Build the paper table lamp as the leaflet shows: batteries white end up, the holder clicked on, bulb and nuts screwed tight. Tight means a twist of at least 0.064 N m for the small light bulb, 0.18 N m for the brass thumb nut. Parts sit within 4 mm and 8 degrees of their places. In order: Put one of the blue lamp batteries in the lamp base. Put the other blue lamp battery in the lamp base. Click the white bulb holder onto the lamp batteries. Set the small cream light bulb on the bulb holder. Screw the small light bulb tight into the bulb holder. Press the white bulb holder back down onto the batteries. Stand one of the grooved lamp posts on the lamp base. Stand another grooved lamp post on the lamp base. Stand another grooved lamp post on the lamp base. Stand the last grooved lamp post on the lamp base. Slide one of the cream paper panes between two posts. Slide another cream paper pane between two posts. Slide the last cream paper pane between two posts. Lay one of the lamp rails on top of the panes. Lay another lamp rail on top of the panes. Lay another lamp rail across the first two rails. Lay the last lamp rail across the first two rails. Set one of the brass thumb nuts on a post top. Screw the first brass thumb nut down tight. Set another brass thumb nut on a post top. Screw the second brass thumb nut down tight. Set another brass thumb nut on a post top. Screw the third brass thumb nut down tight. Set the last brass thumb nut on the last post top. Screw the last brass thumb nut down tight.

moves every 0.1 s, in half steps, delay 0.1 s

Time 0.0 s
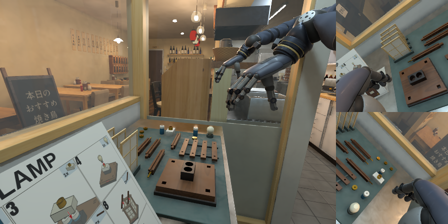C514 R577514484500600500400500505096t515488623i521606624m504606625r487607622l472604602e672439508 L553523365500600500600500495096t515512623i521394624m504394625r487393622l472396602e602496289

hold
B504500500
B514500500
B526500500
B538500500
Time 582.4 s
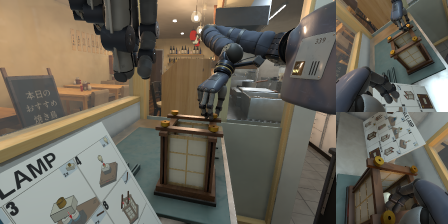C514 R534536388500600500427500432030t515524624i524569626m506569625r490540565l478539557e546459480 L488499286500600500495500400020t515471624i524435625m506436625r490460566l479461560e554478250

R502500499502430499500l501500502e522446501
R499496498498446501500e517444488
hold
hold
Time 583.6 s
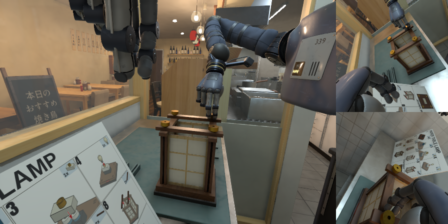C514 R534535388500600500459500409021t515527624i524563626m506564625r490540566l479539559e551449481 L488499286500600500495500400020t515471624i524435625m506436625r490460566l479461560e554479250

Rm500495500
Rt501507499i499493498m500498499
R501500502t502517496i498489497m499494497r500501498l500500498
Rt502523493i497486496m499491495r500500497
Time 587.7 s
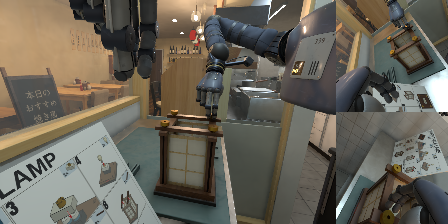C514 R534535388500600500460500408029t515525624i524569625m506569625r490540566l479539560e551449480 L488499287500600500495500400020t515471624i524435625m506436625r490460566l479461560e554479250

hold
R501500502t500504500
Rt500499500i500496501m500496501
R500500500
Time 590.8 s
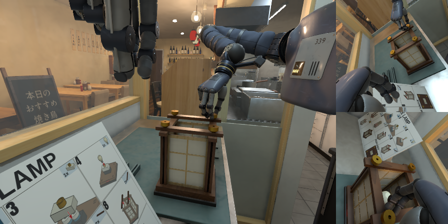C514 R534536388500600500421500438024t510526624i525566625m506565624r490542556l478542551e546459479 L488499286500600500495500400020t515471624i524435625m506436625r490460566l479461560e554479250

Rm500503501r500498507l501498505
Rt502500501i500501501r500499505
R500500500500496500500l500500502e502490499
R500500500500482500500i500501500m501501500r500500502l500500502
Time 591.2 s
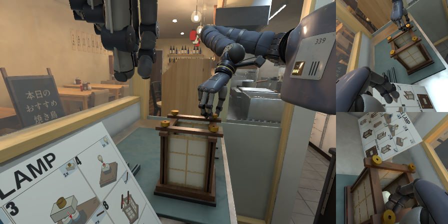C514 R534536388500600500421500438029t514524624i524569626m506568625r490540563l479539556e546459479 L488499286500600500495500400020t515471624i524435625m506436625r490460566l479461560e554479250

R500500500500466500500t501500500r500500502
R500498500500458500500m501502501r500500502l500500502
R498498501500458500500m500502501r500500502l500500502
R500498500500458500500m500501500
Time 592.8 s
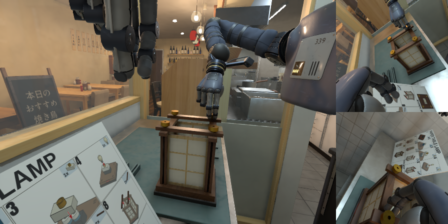C514 R534535388500600500460500409021t515526625i524562626m507562627r490540566l478539560e551451481 L488499286500600500495500400020t515471624i524435625m506436625r490460566l479461560e554479250

Rt502523493i498493497m499491495r500500497l501500497
Rt502525492i498491496m499489495
R500500500500502500500t502519494i499492497m500491496r500500497l501500497
R500500500500510500500r500500497l500500498
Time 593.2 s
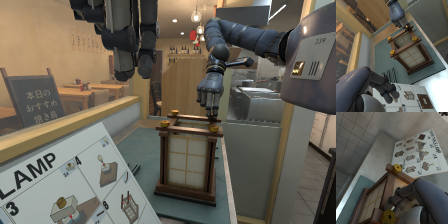C514 R534536388500600500459500409017t515530624i524563625m506561625r490540563l479539557e551451481 L488499287500600500495500400020t515471624i524435625m506436625r490460566l479461560e554479250

R500500500500520500500l500500498
R500500500500524500500r500500497l500500498
R500500500500526500500
R500500500500526500500r500500497l500501498
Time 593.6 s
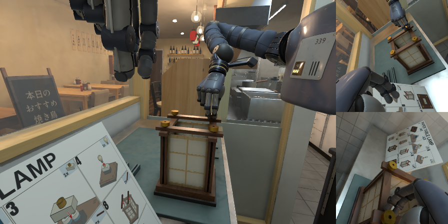C514 R534536388500600500446500416017t513530624i525562625m506561625r491540560l479539554e550454483 L488499286500600500495500400020t515471624i524435625m506436625r490460566l479461560e554479250

R500500500500526500500t505520494i498490497m499490496l500501498
R498500501500526500500t506522492i497489496m499488495r499501498
R498500501500526500500t507525491i497488496m499487495l500501499
R500500500500526500500t508525491l500501499
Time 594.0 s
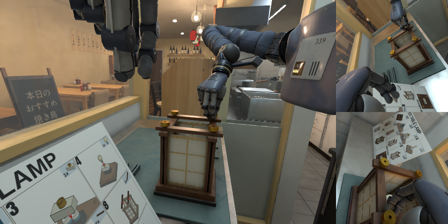C514 R534536388500600500431500428016t511531624i524562625m506561625r490540557l479540552e548458482 L488499286500600500495500400020t515471624i524435625m506436625r490460566l479461560e554479250

R500500500500524500500t509525491r500501499
R500500500500514500500l500501499
hold
Rt511525491m500489495r500502499
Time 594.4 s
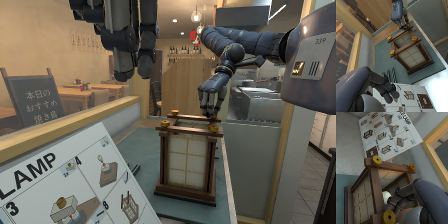C514 R534536388500600500422500438015t510531624i524561625m506560625r490542556l478542551e546460480 L488499286500600500495500400020t515471624i524435625m506436625r490460566l479461560e554479250

hold
Rt509519494i498491497m500491496r500501500
Rt503507499i499497499m499497499r500499500
Rt500499500i500501500m499501500
Rt500498500i500502500m499502500r500499500
Rt500497500i500503500m500503500
Rt501496500i500504500m500504500
Rt503489500i500512500m500515500r500499502l500498503
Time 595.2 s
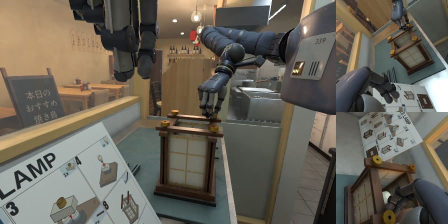C514 R534536388500600500422500438021t510527624i524564625m506563625r490542556l478542551e546460480 L488499286500600500495500400020t515471624i524435625m506436625r490460566l479461560e554479250

Rt504482500i500520500m500524499r500499506l500499503
Rt504480500i500521500m500531498l501498506
Rm501522498l501499503
Rm500505500r500500502l500500502
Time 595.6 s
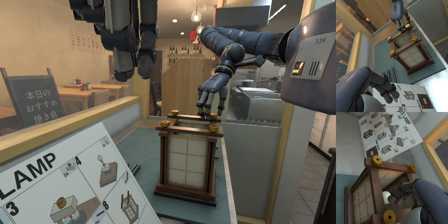C514 R534536388500600500422500438066t514508624i524586625m506592624r490541562l478540556e546460480 L488499286500600500495500400020t515471624i524435625m506436625r490460566l479461560e554479250

Rm500495501r500500502l500500502
hold
Rm500497501r500500502
R500496500r500500502l500500501
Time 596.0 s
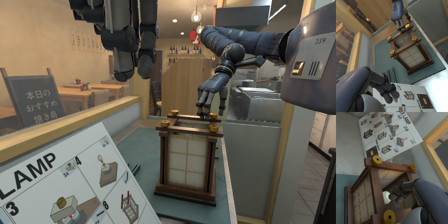C514 R534536388500600500422500438071t515504624i524589625m506590625r490541564l478540558e546460480 L488499286500600500495500400020t515471624i524435625m506436625r490460566l479461560e554479250

R500476500l500500501e507474497
R500454500r500500501
R502434499
R503420501l501499501
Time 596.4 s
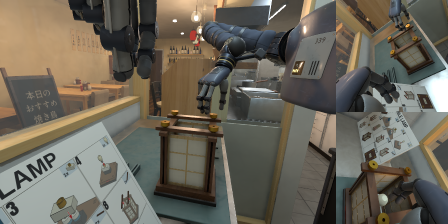C514 R534529388500600500422500438071t515504624i524589625m506590625r490541566l478540559e547455480 L488499286500600500495500400020t515471624i524435625m506436625r490460566l479461560e554478250

R501414502
R498416501e540446506
R500432500e534458502
R500450500
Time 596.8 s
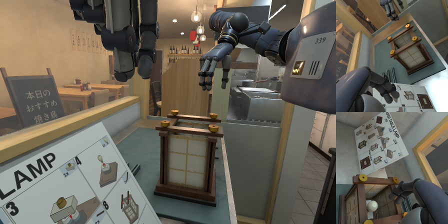C514 R534510388499600500422499438071t515504624i524589625m506590625r490540566l479539560e556444482 L488499286500600500495500400020t515471624i524435625m506436625r490460566l479461560e554478250

R500474500
hold
hold
hold
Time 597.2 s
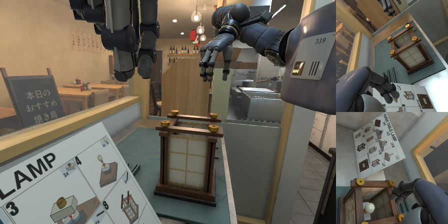C514 R534506388500600500422500438071t515504624i524589625m506590625r490540566l479539560e559440483 L488499286500600500495500400020t515471624i524435625m506436625r490460566l479461560e554479250

hold
hold
hold
hold
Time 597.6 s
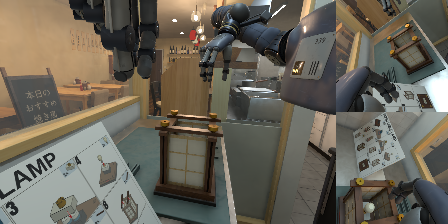C514 R534506388500600500422500438071t515504624i524589625m506590625r490540566l479539560e559440483 L488499286500600500495500400020t515471624i524435625m506436625r490460566l479461560e554479250

hold
hold
hold
hold
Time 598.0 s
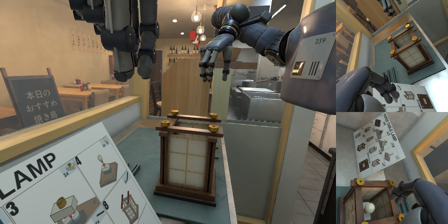C514 R534506388500600500422500438071t515504624i524589625m506590625r490540566l479539560e559440483 L488499286500600500495500400020t515471624i524435625m506436625r490460566l479461560e554479250

done
